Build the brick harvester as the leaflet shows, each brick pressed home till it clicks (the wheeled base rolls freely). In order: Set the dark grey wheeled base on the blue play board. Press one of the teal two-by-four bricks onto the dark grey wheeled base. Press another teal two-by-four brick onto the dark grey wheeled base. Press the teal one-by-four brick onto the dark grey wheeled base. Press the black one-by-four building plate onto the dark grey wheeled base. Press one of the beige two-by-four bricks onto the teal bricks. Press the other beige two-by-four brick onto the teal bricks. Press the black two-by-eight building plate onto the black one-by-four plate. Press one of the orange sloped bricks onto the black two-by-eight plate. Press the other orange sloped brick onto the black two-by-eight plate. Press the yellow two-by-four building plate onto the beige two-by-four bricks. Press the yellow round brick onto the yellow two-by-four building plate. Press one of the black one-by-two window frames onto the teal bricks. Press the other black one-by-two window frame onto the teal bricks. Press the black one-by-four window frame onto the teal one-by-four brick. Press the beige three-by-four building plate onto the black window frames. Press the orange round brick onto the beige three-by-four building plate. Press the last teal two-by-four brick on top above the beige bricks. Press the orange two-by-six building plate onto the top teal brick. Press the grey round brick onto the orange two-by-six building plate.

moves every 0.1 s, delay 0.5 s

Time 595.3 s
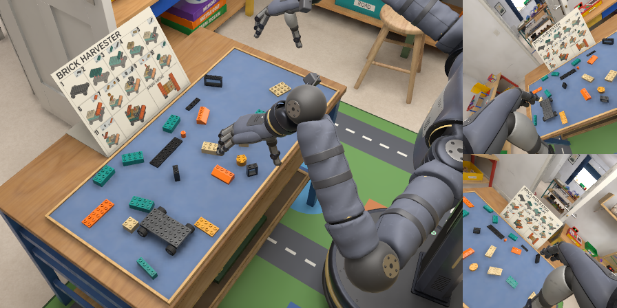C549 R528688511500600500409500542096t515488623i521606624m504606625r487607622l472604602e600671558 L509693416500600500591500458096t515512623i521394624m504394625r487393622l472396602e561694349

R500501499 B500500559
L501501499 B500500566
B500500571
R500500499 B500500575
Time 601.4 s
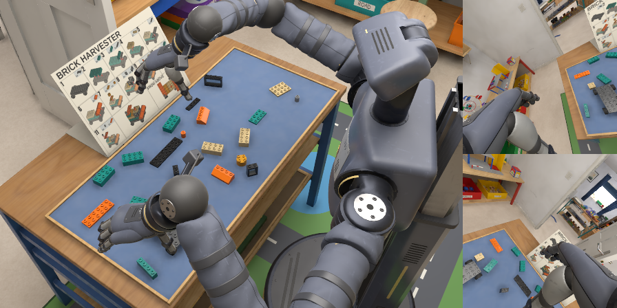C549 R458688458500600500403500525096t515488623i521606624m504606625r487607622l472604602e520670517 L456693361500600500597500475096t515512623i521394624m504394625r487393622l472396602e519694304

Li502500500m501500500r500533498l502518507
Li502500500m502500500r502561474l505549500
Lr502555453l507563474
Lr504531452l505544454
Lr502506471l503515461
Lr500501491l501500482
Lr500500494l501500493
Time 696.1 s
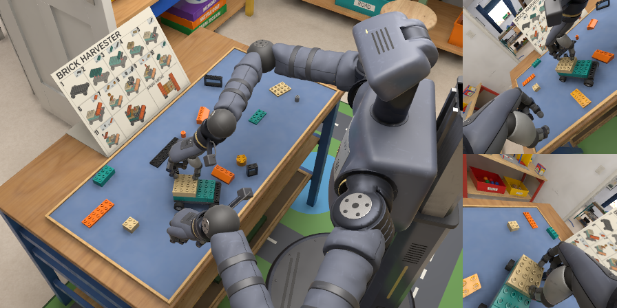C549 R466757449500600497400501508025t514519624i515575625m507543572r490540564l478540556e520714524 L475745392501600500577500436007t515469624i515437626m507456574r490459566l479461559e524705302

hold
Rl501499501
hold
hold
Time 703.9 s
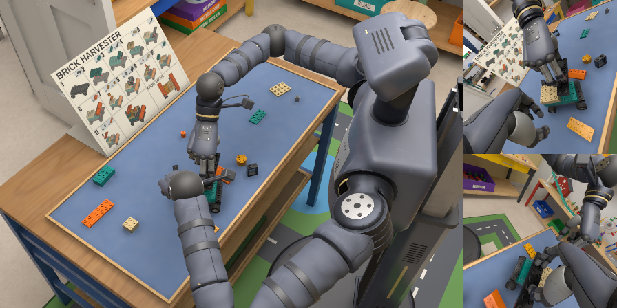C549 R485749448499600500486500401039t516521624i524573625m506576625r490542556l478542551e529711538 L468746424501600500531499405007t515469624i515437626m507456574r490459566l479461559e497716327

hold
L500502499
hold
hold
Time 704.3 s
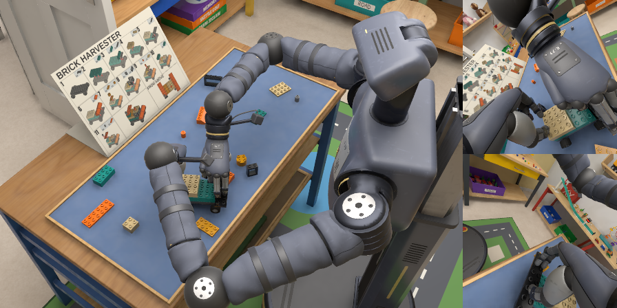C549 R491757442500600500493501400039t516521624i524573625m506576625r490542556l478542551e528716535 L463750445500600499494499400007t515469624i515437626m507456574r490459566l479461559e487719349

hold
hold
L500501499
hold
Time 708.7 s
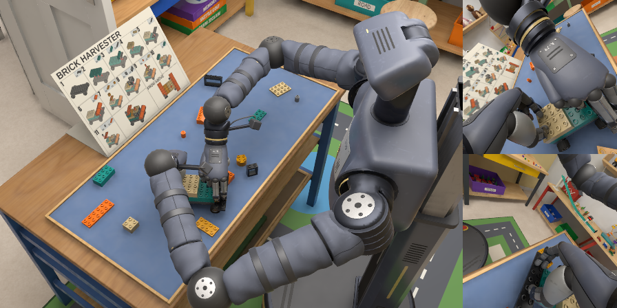C549 R491762443502600501492501400039t516521624i524573625m506576625r490542556l478542551e528719535 L463757445500600500493500400007t515469624i515437625m507456574r490459566l479461559e488723349

hold
Li499497501
Lt502508501
Li499498501
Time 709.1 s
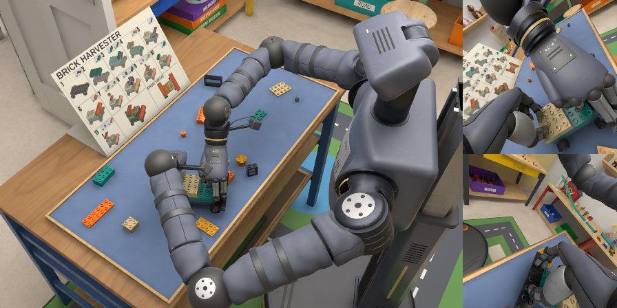C549 R491762443501600500492501400039t516521624i524573625m506576625r490542556l478542551e529719535 L463757445500600501493501400007t515468624i515437625m507456574r490459566l479461559e488723349

L500507499t502508501
R499504500
R499502500 Li499497500
R499501501
R499499500
R499498500
R499497500
R499498500 Lt502507501
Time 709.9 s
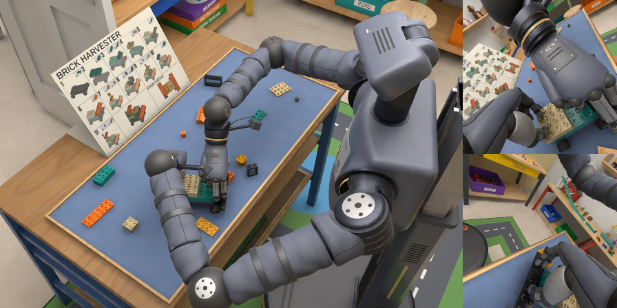C549 R491762443501600500492500400039t516521624i524573625m506576625r490542556l478542551e529719535 L463757446500600501493501400007t515469624i515437626m507456574r490459566l479461559e488723349

hold
Rt500509498i500493499m500495500r500501500 Li500498500
Rm500496500
Rt499493504i501500502m500499502r500498510l501497509
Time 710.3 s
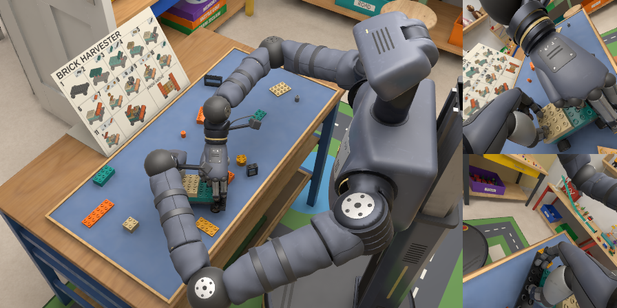C549 R491762443502600501493501400039t516521624i524573625m506576625r490542556l478542551e528719535 L463757445500600501493501400008t515469624i515437626m507456574r490459566l479461559e488723349

Rt499492504i501501502m500499502
Rt499495503i500499501m500498502
Rt500502501i500495500m500496501
Rt500504500i500495500m500495500 Lt501507502i499499501
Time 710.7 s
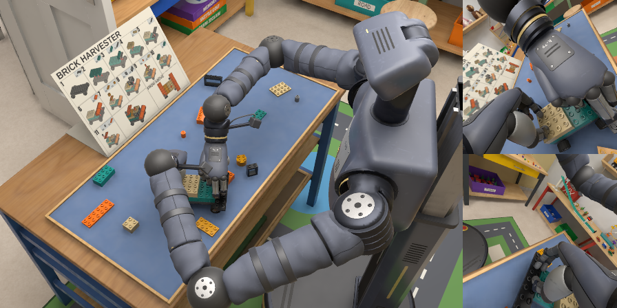C549 R490761443501600501492501400014t516537620i523564624m506568623r490542556l478542551e528718535 L463757446500600501493501400008t515470624i515437625m507456574r490459566l479461559e488723349

Rt500504500i500496500m500495500
Rt500493500i500507500m500504500
R499501500t500484500i500516500m500514500 Li499499500
R499500500t500482500i500518500m500516500 Lt500507501
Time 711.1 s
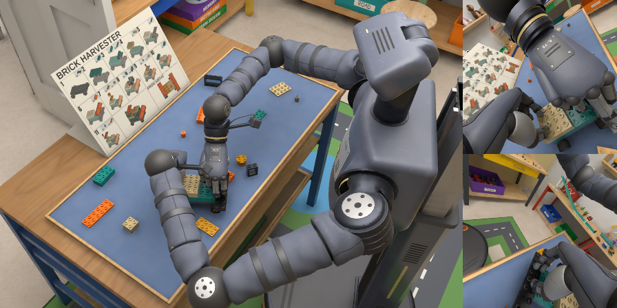C549 R490761443501600501492501400018t515531624i524563625m506566625r490540565l479539559e528718535 L463757445500600500493500400008t516469624i515436625m507456574r490459566l479461559e487723349

hold
R500500500
R500498500
R499496500
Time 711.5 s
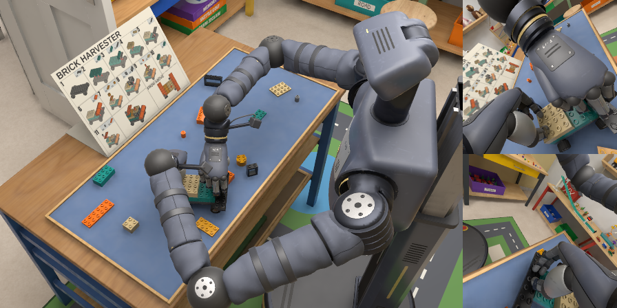C549 R491761443501600501492501400011t515534624i524559625m506561626r490540566l479539560e528718535 L463757446500600500493500400008t515469625i515437626m507456574r490459566l479461559e487723349

R499495499 Lt500506501
R500494499
R500496500
hold
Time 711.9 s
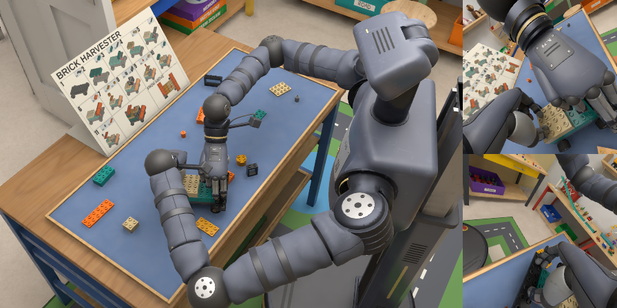C549 R491760443501600501492501400045t515517624i524577625m506577626r490540566l479539560e528718535 L463757446500600500493500400008t515469625i515437626m507456574r490459566l479461559e487723349

hold
hold
hold
hold
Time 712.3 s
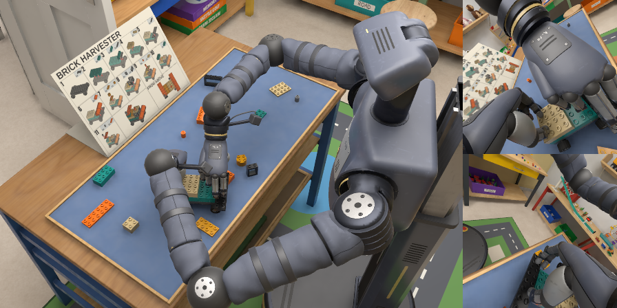C549 R491758443501600501492501400046t515516624i524577625m506577626r490540566l479539560e528717535 L463757446500600500493500400008t515469624i515437626m507456574r490459566l479461559e487723349

R498502499 Li499500500
hold
R499502500
Lt499506501
hold
R499502498499500500500
R498502492496500501500
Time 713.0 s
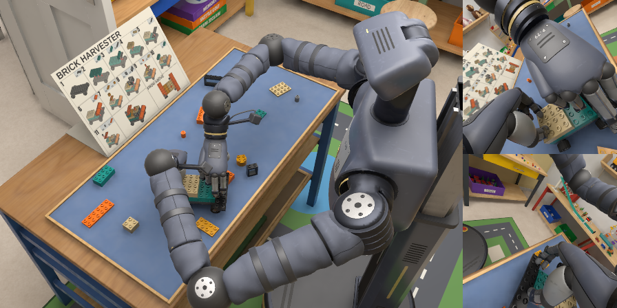C549 R490757443501600501492501400046t515516624i524577625m506577626r490540566l479539560e528716535 L463757446500600500493500400008t515469624i515437626m507456574r490459566l479461559e487723349

R496502486493500501500 Li500500499
R495504485492500501500
R496507486493500501500
R498509492496500501500 Li500500501
R499510498 Lt500506501
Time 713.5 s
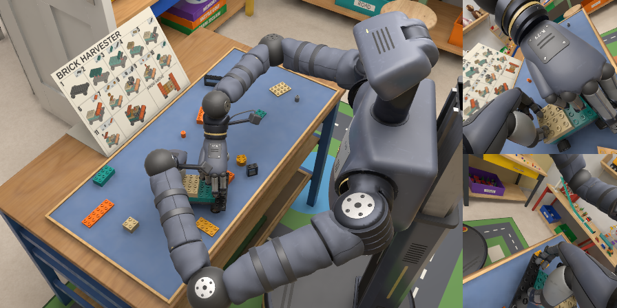C549 R490757443501600500492500400046t515516624i524577625m506577626r490540566l479539560e528717535 L463757446500600500493500400008t515469624i515437626m507456574r490459566l479461559e487723349

R499511500
R499510500
R499509500 Li500499500
R500512500
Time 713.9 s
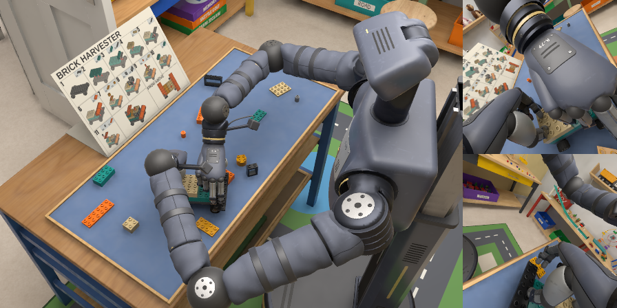C549 R489759436500599489492489401046t515516624i524577625m506577626r490540566l479539560e528721533 L463757445500600500493500400007t515469624i515437625m507456574r490459566l479461559e487723349

R500514500
R499514500
R499514500t499499501 L499507498i500499500
Rt498499501 Lt501505501
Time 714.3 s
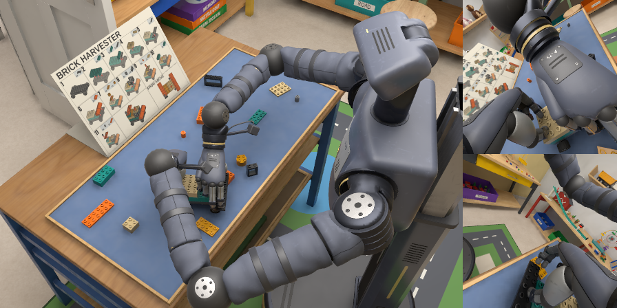C549 R488762436499599488493488401046t515516624i524577625m506577626r490540566l479539560e528724533 L463757446500600500493500400007t515470624i515438625m507456574r490459566l479461559e487723349

R499510500 L499508498
R500507500t498498501 Li499499500
R499503500t498498501
R499500500t498498501 L500507498
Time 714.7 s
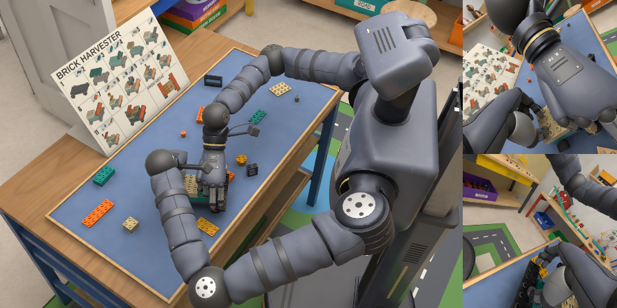C549 R488763436499599489492489401045t516517624i524577625m506577626r490540566l479539560e528724532 L463757446500600500493500400007t514469624i515438625m507456574r490459566l479461559e488723349

R499500500498500500500 L500507498
Lt502506502
hold
Li499499501
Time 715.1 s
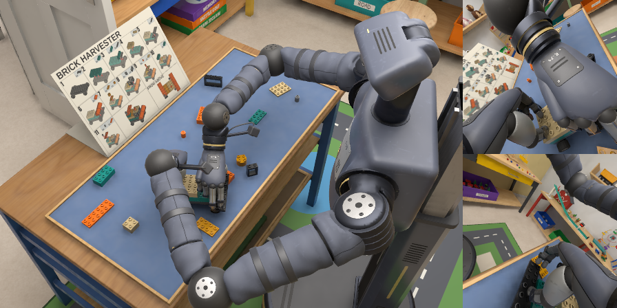C549 R489763436499599490492490401045t515517624i524577625m506577626r490540566l479539560e528724532 L463757445500600500493500400007t514469624i515437625m507456574r490459566l479461559e488723349

Lt502506501i500500501
hold
R499500500t500500499 Lt502507501
R499497500 Lt502506501i500499500
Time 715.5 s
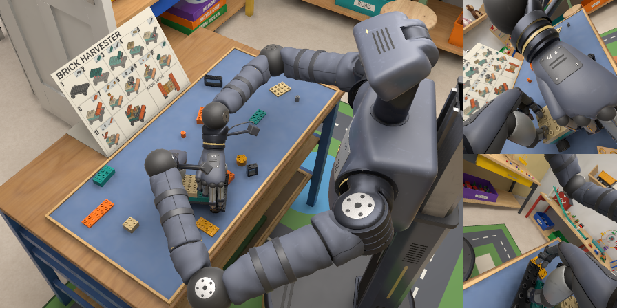C549 R488762436499599488492488401047t514516625i524577625m506577626r490540566l479539560e529724533 L463757445500600500493500400007t514469624i515437625m507456574r490459566l479461559e488723349

R499491500t500501499e497490501
R500486500
R500484500 Li500499500
R500487499t501500500
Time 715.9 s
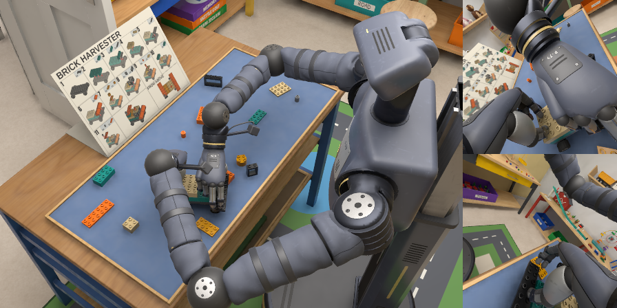C549 R488762436499599488492488401047t514516625i524577625m506577626r490540566l479539560e529724533 L463757445500600501493501400007t515469625i515438626m507456574r490459566l479461559e488723349

R499493499
Li499499500
hold
hold
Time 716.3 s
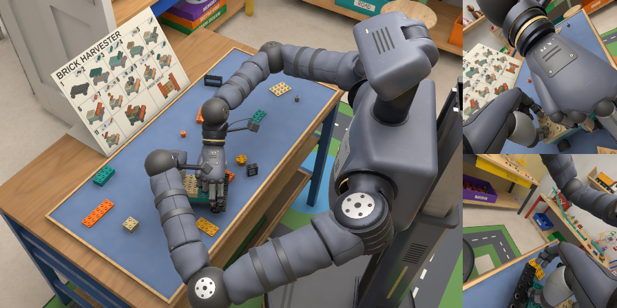C549 R488758436499599488492488401046t514516624i524577625m506577626r490540566l479539560e528721533 L463757445500600501493501400007t515469624i516438626m507456574r490459566l479461559e488723349

hold
Rt500496501i499505501m500494497
Rt500487502i497513502m499481486 Lt501506501
Rt500478500i494522500m499470468
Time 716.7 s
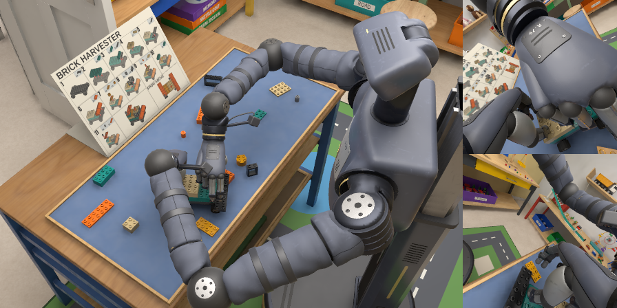C549 R488754436499599488493488401046t515516624i524577625m506577626r490540566l479539560e527719533 L463757445500600500493500400007t515469624i516437625m507456574r490459566l479461559e488723349

Rt500477498i495521498m500475460 Li499499500
Ri494513497m501486469
Rt500491498i497507498m501496481
Ri498503499m501499491
hold
Rm500500498
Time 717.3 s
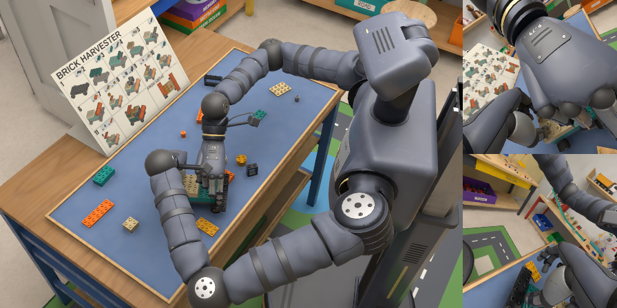C549 R488754436499599488493488401055t515504626i521591627m505557610r490540566l479539560e527720533 L463757445500600500493500400007t515469624i515437625m507456574r490459566l479461559e488723349

R500501501500502500500t500505501i500495501
R500501505501509499500t500507502i500493502
R500501509501518497500t500510503i500491503m500500499r500500499l500500499
R501501514501529496500t500506500i500494500r501500500l501500500
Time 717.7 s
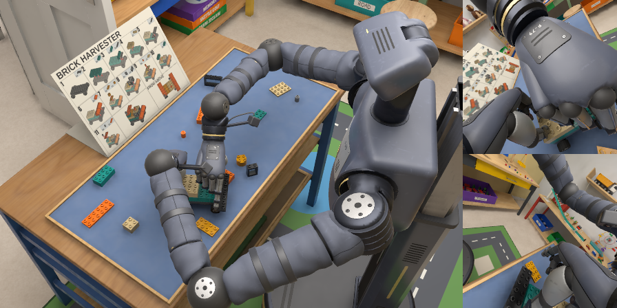C549 R488754436499599488493488401071t515488623i516604624m506544578r490540566l479539560e527720533 L463757445500600500493500400007t515469624i515437625m507456574r490459566l479461559e488723349

R502500518502538496500 Lt500506501
R502500520502542496500t500501499r500500501
R502500520502543496500m500500501
R502500521502545496500t500500499
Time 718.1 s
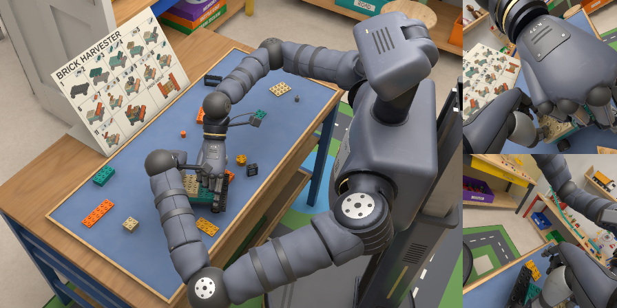C549 R489754437499599488486488402066t515491624i516601625m506544575r490540566l479539560e528719535 L463757445500600500493500400007t515469624i515437625m507456574r490459566l479461559e488723349

R501500522503546496500
R501500522503547497500
R501499522503547498500 Li499498500
R501500522503546498500e481498479
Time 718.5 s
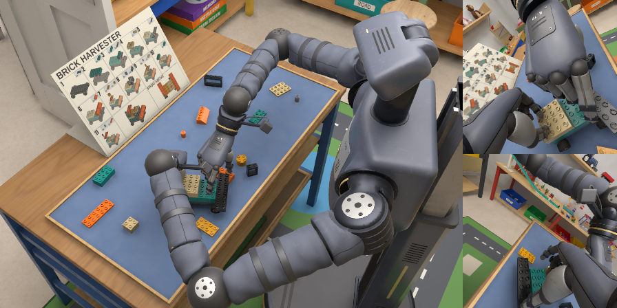C549 R490753444499600491438493422056t515498625i516595625m506544574r490540566l479539560e534716542 L463757445500600500493500400007t515469624i515437625m507456574r490459566l479461559e488723349

R502502521503545498500e479486480
R501512518503540498500e480476482
R501523514503531498500e485478487 Li499499501
R500526508502518499500e491487492
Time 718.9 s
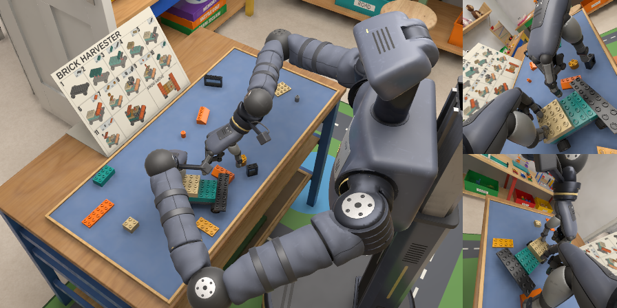C549 R491753454500600494402499479056t515498624i516595625m506544575r490540566l479539560e533717541 L463757445500600500493500400007t515469624i515437625m507456574r490459566l479461559e488723349

R500523503e495491494
R500515501e498494498
hold
hold
